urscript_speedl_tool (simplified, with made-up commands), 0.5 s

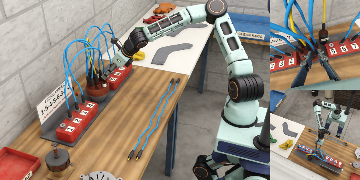R -156 775 1281, -58 78 25, 37 -2 93, 23. Base. Camera 924, -1 56 83, 100 2 0

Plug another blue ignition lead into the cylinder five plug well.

speedl(in_tool([-0.074, 0.025, -0.072, -0.02, -0.19, -0.26]), a=5)
rq_move(212)
set_base([0.000, 0.000, 0.000])
